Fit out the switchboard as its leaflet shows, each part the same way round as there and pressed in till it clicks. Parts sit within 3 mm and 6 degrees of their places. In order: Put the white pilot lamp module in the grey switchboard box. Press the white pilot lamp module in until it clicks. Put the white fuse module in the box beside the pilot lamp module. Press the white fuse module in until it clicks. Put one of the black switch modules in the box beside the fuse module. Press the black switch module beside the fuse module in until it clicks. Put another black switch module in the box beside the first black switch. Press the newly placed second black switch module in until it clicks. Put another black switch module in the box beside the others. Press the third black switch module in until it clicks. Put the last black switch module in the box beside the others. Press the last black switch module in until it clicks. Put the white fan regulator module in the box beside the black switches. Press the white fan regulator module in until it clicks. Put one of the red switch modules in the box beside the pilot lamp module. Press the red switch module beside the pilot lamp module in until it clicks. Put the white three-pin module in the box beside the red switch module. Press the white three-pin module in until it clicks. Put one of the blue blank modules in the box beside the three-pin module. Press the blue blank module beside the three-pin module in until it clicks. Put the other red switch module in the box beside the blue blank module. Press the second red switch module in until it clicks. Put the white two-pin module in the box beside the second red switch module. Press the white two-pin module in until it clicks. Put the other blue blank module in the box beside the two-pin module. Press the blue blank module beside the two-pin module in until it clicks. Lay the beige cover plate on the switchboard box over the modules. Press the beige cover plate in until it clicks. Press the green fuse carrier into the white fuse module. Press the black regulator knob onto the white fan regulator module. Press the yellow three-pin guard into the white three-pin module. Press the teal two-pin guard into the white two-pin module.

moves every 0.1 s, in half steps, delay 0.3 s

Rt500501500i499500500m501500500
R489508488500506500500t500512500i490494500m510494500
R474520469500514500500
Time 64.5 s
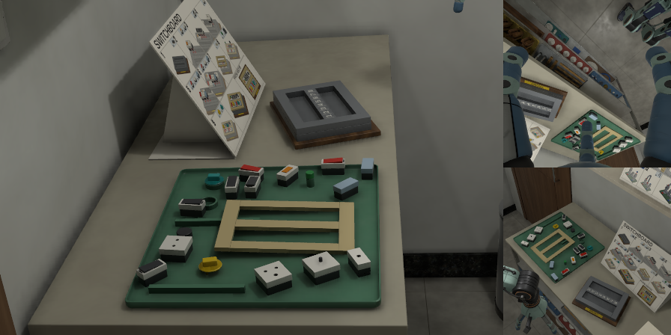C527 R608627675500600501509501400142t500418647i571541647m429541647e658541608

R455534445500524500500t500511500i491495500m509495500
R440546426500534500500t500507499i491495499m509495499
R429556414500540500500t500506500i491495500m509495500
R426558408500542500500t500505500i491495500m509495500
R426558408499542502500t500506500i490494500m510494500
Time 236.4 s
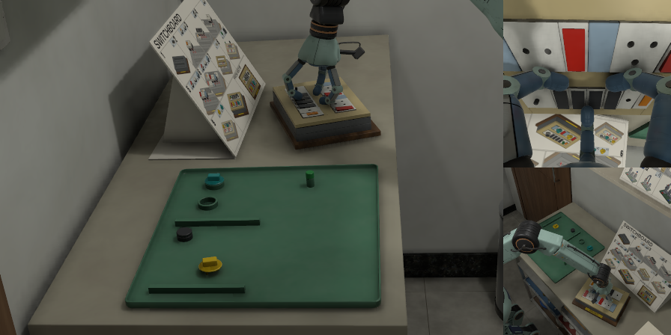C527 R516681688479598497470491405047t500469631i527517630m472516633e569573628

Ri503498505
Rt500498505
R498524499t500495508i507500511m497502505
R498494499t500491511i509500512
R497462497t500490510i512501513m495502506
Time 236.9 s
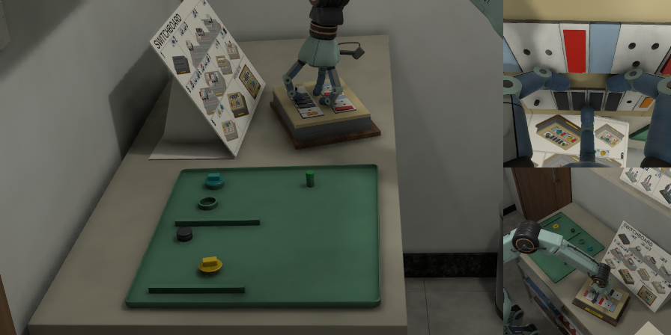C527 R516681688480598498470492405047t500469631i527517630m472516633e568574628

R498434499t500484509i516505512m495502505
R500424500t500496502i505504504
R500450500t500498501i498502499m498501503
Rt500504498i494500496
Rt500504498
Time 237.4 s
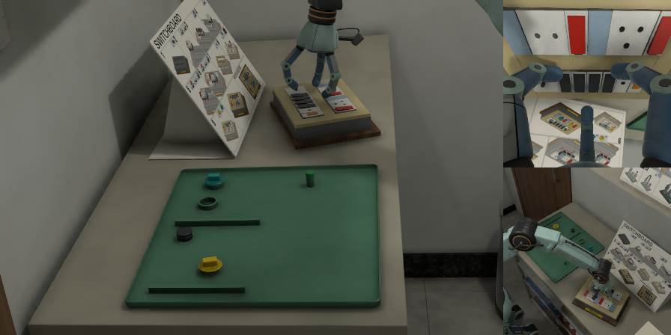C527 R516670688479598497470491405068t500457643i540519645m466519640e570570626

Rt500502498
Rt500501500
Rt500494503i505503502m495503502
R500500500t500480507i517510506m484510506
Rt500469506i527515506m476514506
Rt500467502i527516503m470517502
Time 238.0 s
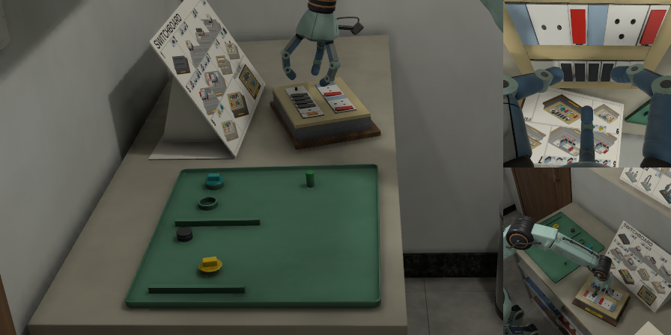C527 R516666688479598497470490405064t500460642i534520642m465520642e572567624

Ri522513499m477513499
hold
Rt500494499m495503499
hold
hold
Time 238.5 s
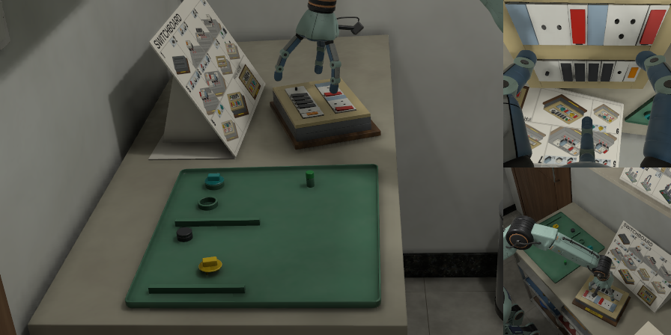C527 R516666688479598497470490405135t500424648i565537648m434538648e572567624

R499500480498502499500
R495500451498506496500t500503500i498499500m502499500
R492500418501510493500t500513500i490494500m511494500
R490500393501512490500t500512500m510494500
R491498377499512489500t500510499i491495499m509495499
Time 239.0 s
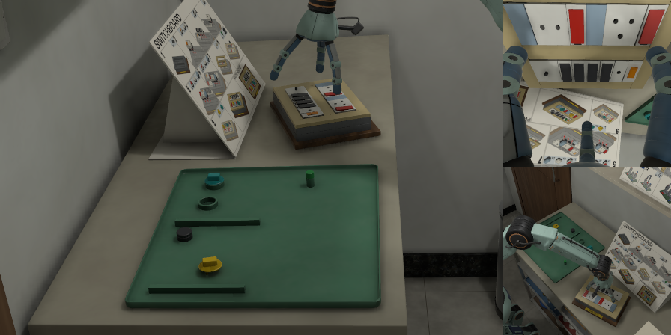C527 R516666687479598496469490405142t500417647i571541647m429541647e572567624

R491498374499514489500t500506499i491495499m509495499
R489500370499514489500t500506500i491494500m509495500
R489500373498514487500t500505500i490494500m510494500
R489502373498514487500t500506500i489494500m511494500
R489504373499514489500t500507500i490494500m510494500
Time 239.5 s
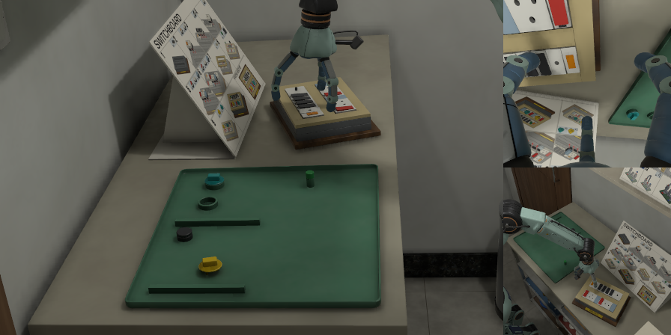C527 R513666658487599499458493410119t500432646i558534647m442534647e571556606

R491514377501514490500t500508500i490494500m510494500
R491524386499512492500t500508500i490494500m510494500
R492536415498510493500t500509500i490494500m510494500
R494542452498506496500t500509500i490494500m510494500
R499532480t500509500i490494500m510494500
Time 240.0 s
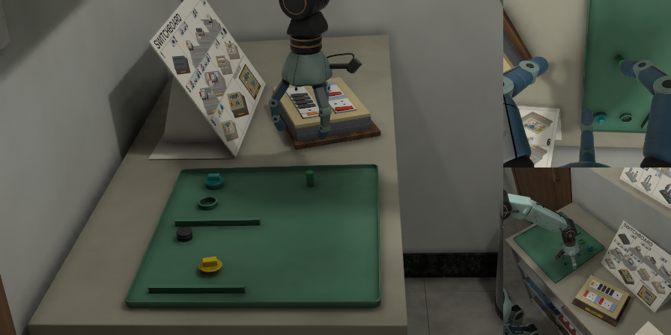C527 R511668623497600501445499416090t500442647i544525647m456525647e572550590

R500514494498500499500t500512500i489494500m510494500
Rt500512500i489494500m511494500
Rt500512500i491495500m509495500
Rt500512500i495497500m505497500
Rt500512500i497498500m503498500
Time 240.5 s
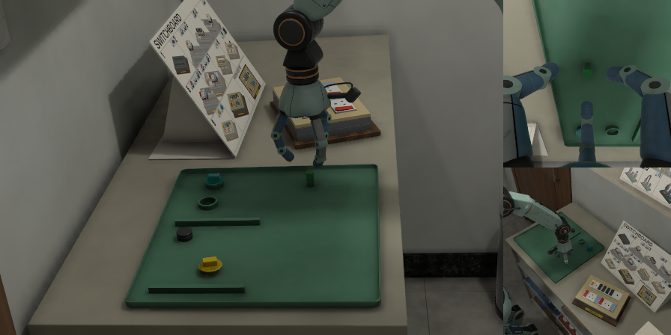C527 R509676610501600500441500419058t500456647i529517647m471517647e567552587

R500502500t500501500i497498499m503498499
R500512500t500505498i490494496m510494496
R500522500t500503499i497498499m503498499
R498526499500500503500t500510498i492496497m508496497
R500530497t500502501i505503502m495503502
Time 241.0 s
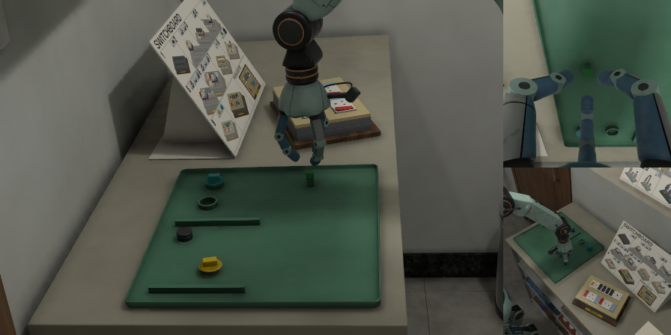C527 R509676610501600500441500419034t500473647i520512647m479512647e567552587

R501528498t500500501i501501500m499500500
R500522500t500503499i494496498m506496498
R500512500t500510500i493496501m507496501
Rt500511501
Rt500506501i503502502m497502502
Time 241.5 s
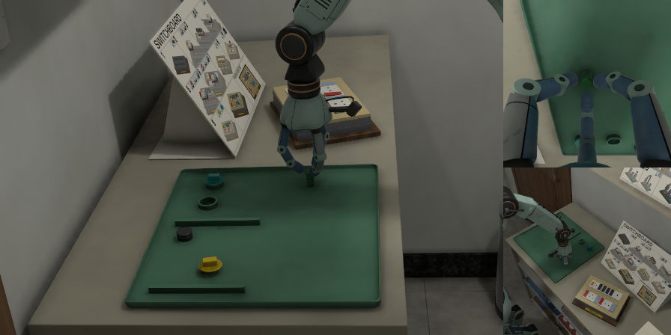C527 R509683610500600500441500419025t500477646i516510645m483510645e563555588

Rt500499498i496498497m504498497
Rt500504495i489494492m511494492
R500496500t500508493i483490489m517490489
R500472500i486492491m515492491
R501448508t500511495i485492491m516493491
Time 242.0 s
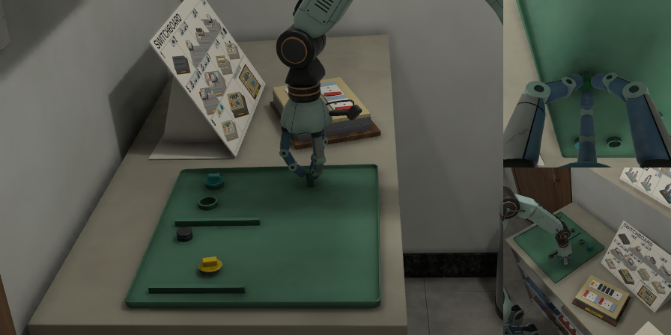C527 R509684610499600500441500419014t500485647i513507646m487507646e562556589

R501430533500502500500i485493492m515493492
R502428561
R506446590
R507470610501502498500t500510495m515492491
R508488621
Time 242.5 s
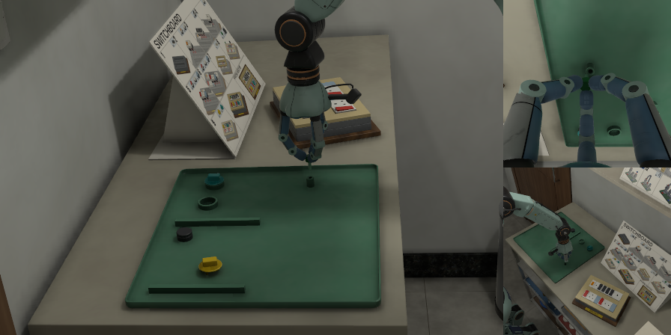C527 R509674613499600500441500419010t500485644i511505644m489505644e568552588

R509496623501502498500
R507500619
R506502617
R507506613503502500500
R508512603
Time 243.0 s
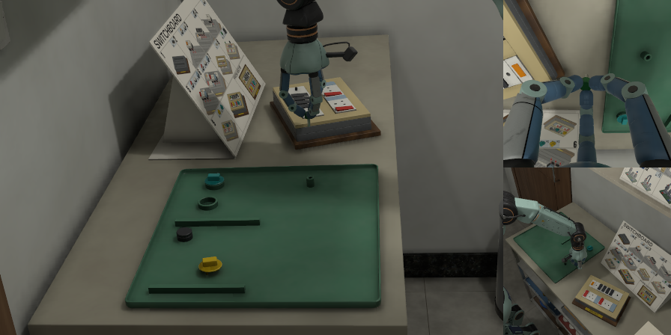C527 R512666643500600500439500420010t500485645i510505645m489505645e569554599

R505518573
R503520545
R501514520
hold
hold
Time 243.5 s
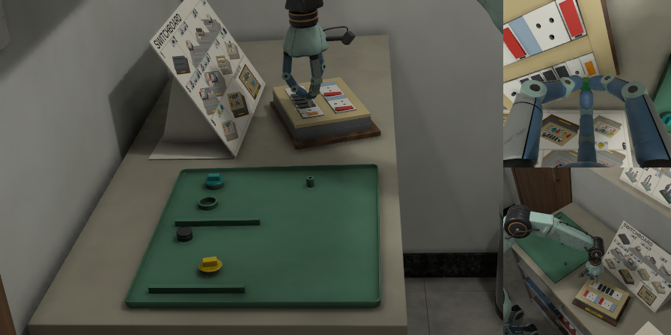C527 R514668671501600500439500421010t500485645i510505645m489505645e566564614

R500500497501502498500
R497506497504504498500
R495510496506506500500
R497508497506504500500
R498506499503502500500i485492491m516493491
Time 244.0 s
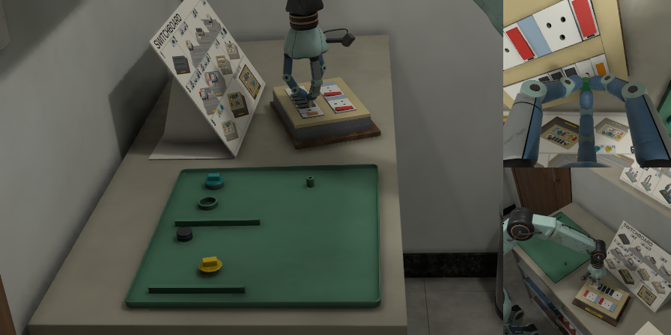C527 R514670673501600501438502421010t500485645i510505645m489505645e565566616

R500506500
R500506500
R500504500
R500504500
R500504500
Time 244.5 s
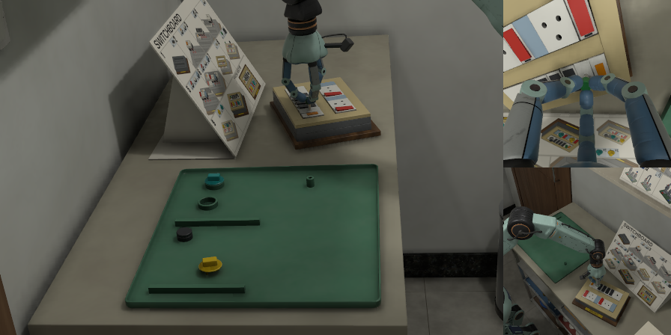C527 R513672673501600504436504423010t500485645i510505645m489505645e564566615

hold
hold
R500506500
R500512500
R500516500
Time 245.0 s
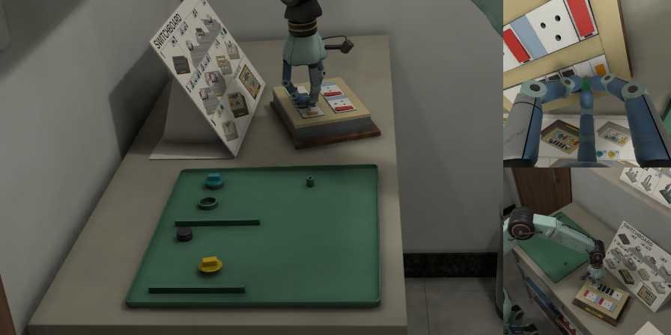C527 R513673673501600504436504423010t500485645i510505645m489505645e564566615

R500518500
R500518500
R500520500
R500522500
R500520500
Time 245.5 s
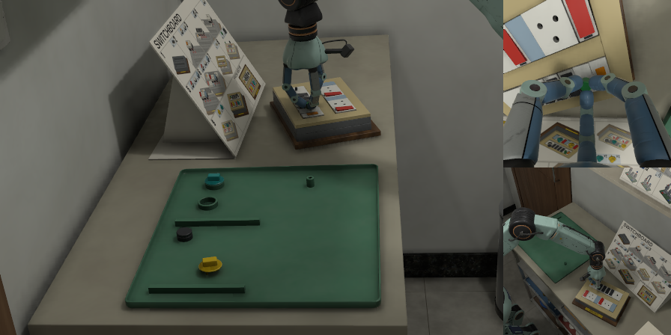C527 R513675673501600505436504423010t500485645i510505645m489506645e563567616

R500522500
R500520500
R500510500
R500502500
R500498500
R500494500
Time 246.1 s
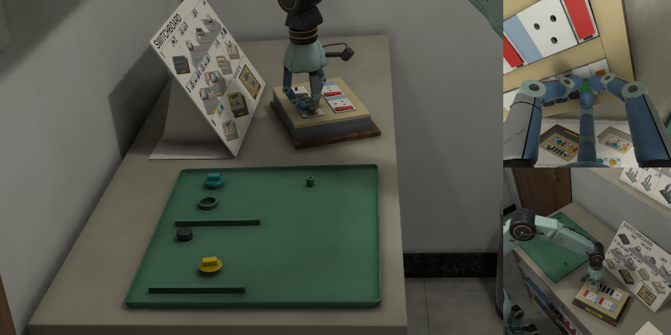C527 R513677673501600505436504423010t500485644i510505644m489505644e563568616

hold
hold
Rt500505498i490495494m510495494
Rt500501500i495498498m505498498
Rt500499500i497499499m503499499
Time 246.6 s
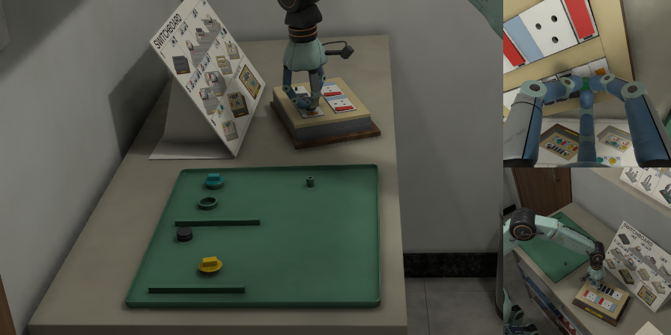C527 R513676673501600504436504423009t500486644i510505645m489505645e563568616

R500504500t500500499i500501500m500500501
Rt500500499i502501500m498501500
Rt500498500i503502500m496502500
Rt500496500i504502500m495502500
Ri504502501m496502501
hold
Rt500500501i504503501m496503501
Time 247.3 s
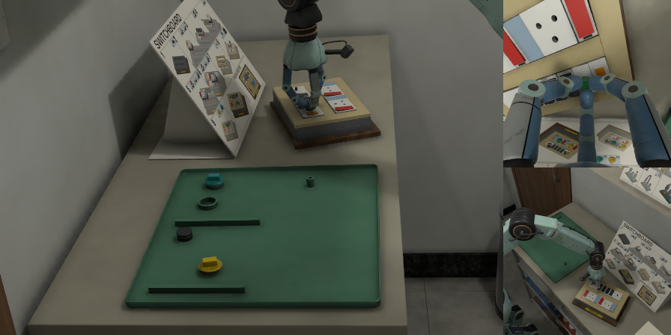C527 R513676673501600504436504423010t500484644i510505644m490505644e563568616

R500496500t500499502i505503502
R500474500t500498502i504503501m496503501
R494452492t500492501i508505501m492505501
R475454456t500492501i507505501
R454472419498498499500
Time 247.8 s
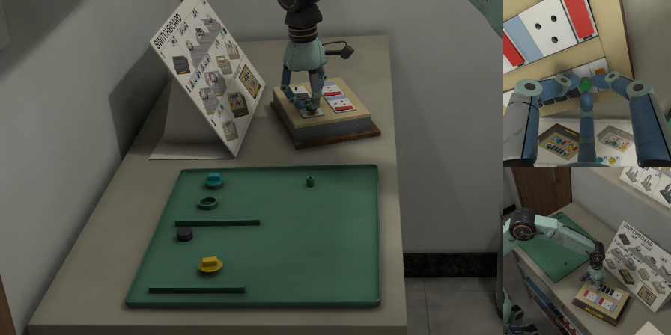C527 R513676673501600504436504423021t500481645i516508645m484509645e563568616

R441486400
R437494396497498500500
R437500396497498500500t500499500m499501500
R437500393497498500500
R435500392
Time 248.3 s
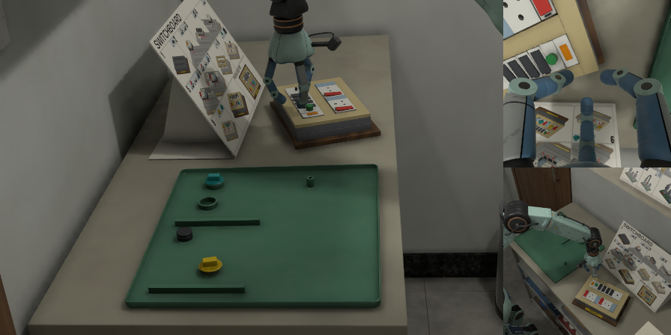C527 R504666658501600504436504423039t500472647i524514647m476513646e563562607

R437500393497498500500
R438500395497496500500
R437502393
R437502396499498502500
R437500393497498503500
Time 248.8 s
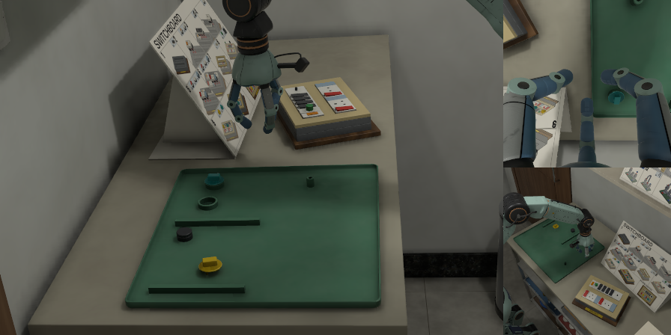C527 R487666629502600503438503422040t500472647i524514647m475514646e556563595

R437500393496498502500
R437502396497498500500
R438508395
R440516396499498502500
R443532404
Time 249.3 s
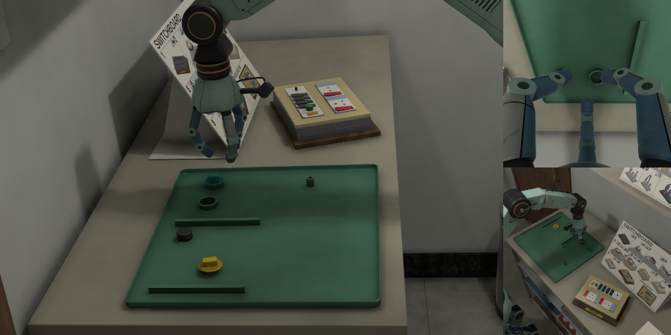C527 R469666599501600501439502420041t500472647i524514647m475514646e547569584

R451548422499498502500
R470554452
R487550478
R497528495
hold
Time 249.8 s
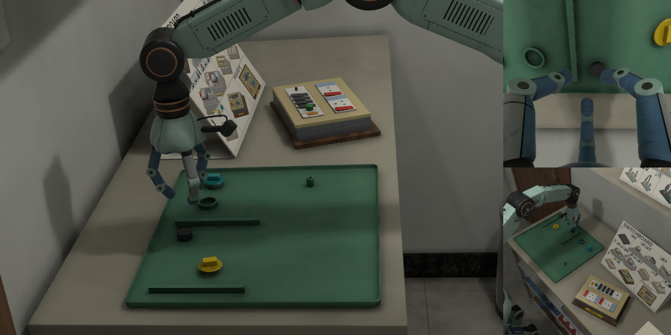C527 R453673573501600501441502419041t500472647i524514647m475514646e536585572

R502500501499500502500
hold
hold
R499510502
R497520500
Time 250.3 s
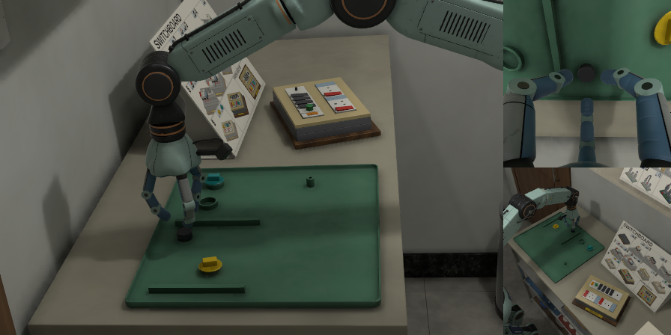C527 R452680570501600500441501419041t500472647i524514647m475514646e533589571

R497526500
R500528500
R500526500
R500522500t500506500i494497500m505497500
R500514500t500512500i489494500m510494500
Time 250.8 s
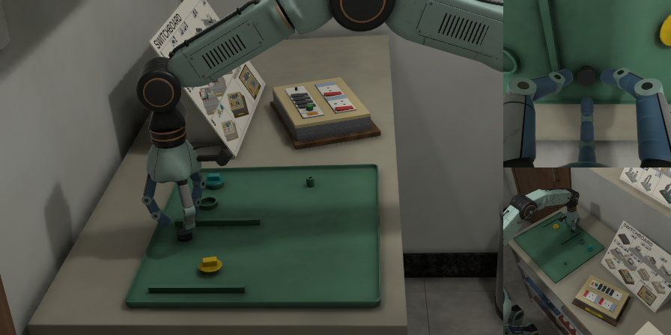C527 R451683570500600500441500419041t500472647i524514647m475514646e533591571

Rt500512500m510494500
Rt500506500i495497500m504497500
Rt500504498i494497497m505497498
Rt500512494i484491491m515492492
R500496500t500518490i476486484m523487485
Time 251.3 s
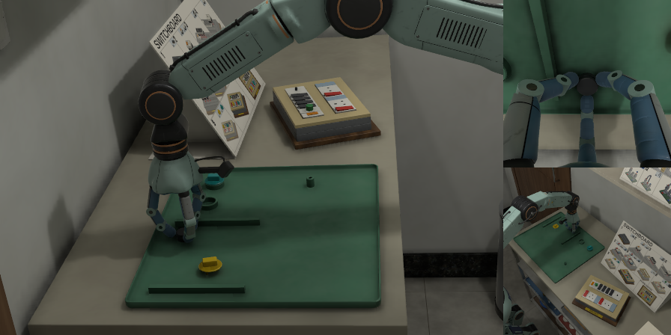C527 R451688570500600500441500419025t500480647i517510648m482511647e532593571

R500470500t500520489i475485483m526485483
R502442507t500521489i475485483m526485483
R514426536i475485483
R528426568
R540446597
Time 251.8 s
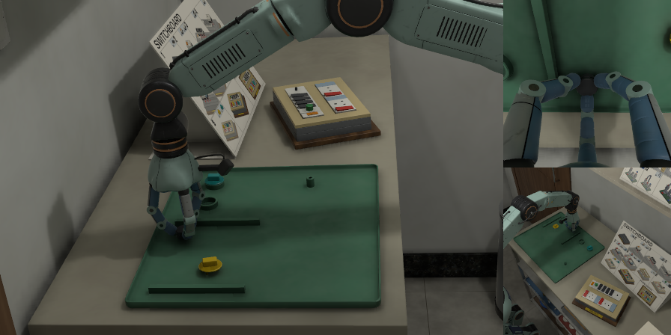C527 R451686570500600500441500419021t500482646i515509646m483510646e532592571

R547472613
R549488620
R549496620500502500500
R552498620
R552500623
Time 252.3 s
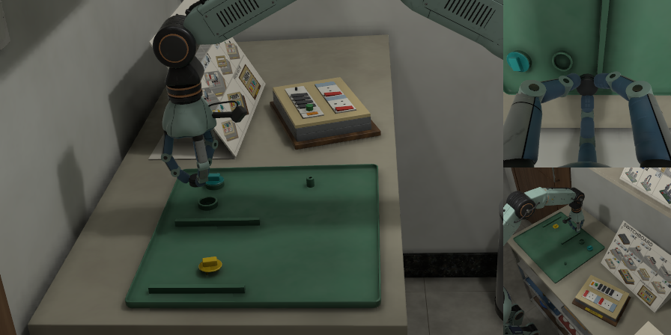C527 R460670590500600500441500419021t500482646i515509646m483510646e541577580

R550500619
R550500622501502498500
R550500622
R550500622m525484483
R549500620
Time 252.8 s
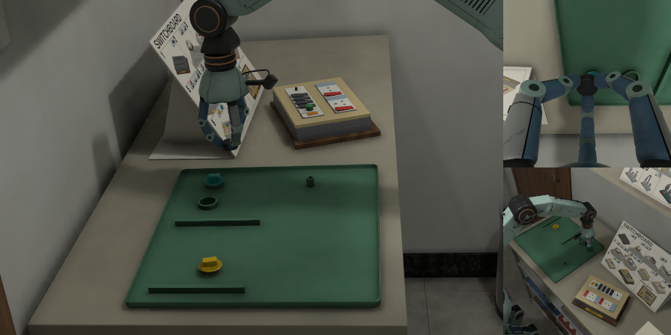C527 R474670623500600500440499420021t500482646i515509646m483510646e548572595

R550500622502502501500
R550500622
R549500620
R550500622
R552502623
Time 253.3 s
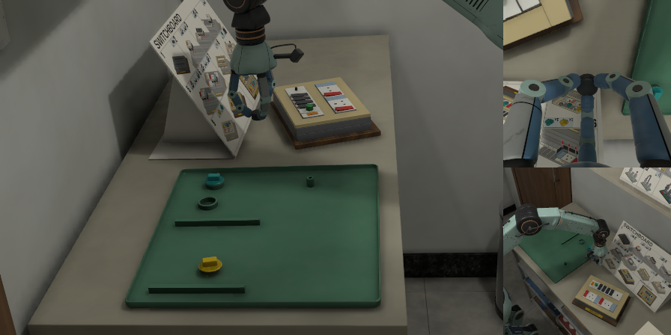C527 R488670657500600500439500421021t500482646i515509646m483510646e553574611

R548502617503502500500
R544504608
R534508583
R522510554
R512506526
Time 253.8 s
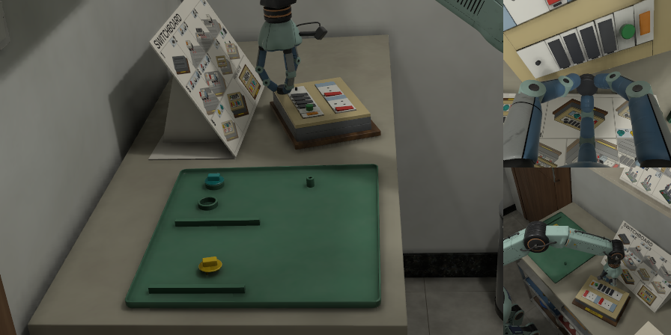C527 R502670690500600500438500421021t500482646i515509646m483510646e558584628

hold
R500500500
hold
R500502500
R503508500502502501500
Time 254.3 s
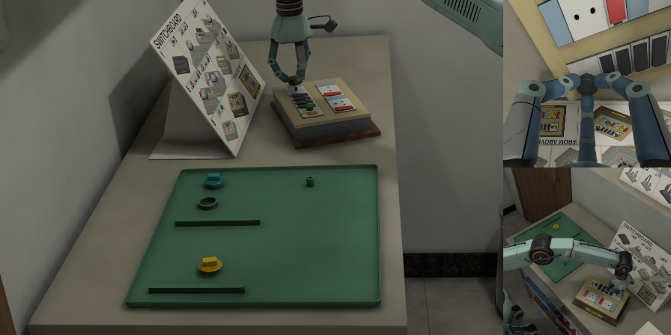C527 R507671703500600501438501421021t500482646i515509646m483510646e560593636

R504512501
R504510501
R502508501
R500506500
R498506499
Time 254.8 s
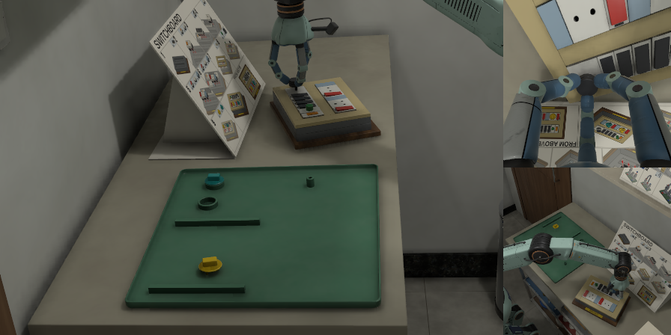C527 R508673704499600502438501422021t500482646i515509646m483510646e561592636

R500504500
R500504500
hold
Rm525483482
hold
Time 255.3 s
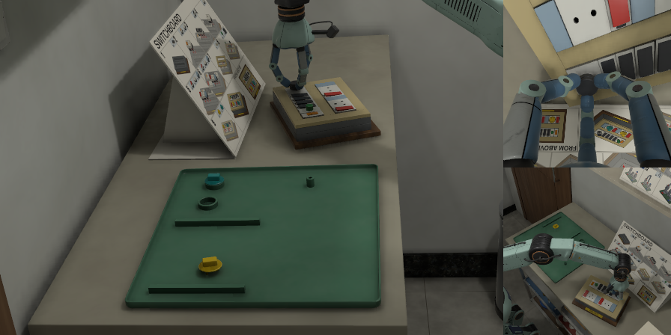C527 R508674704499600502438501422021t500482646i515509646m483510646e561593636

hold
R500504500
R500508500
R500512500
R500516500
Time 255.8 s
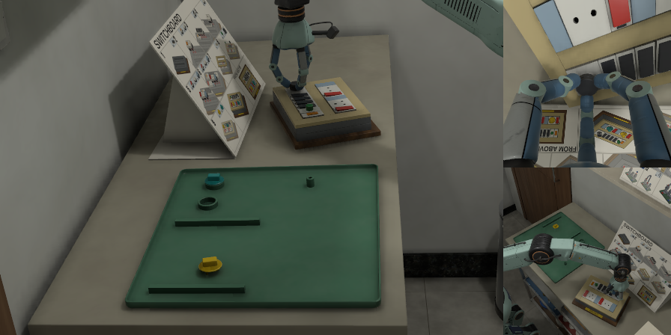C527 R508675704499600502438501422021t500482646i515509646m483510646e560593636

R500520500
R500522500
R500524500i476485485m525484484
Ri475485483m526486484
R500514500
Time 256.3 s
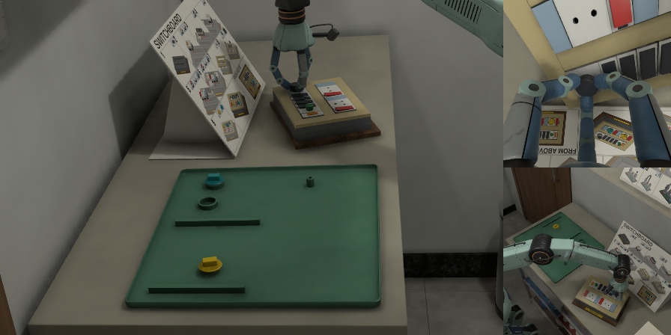C527 R508676704499600502438501422021t500482646i515509646m483510646e560593636

R500504500
R500498500
R500496500
R500496500
hold
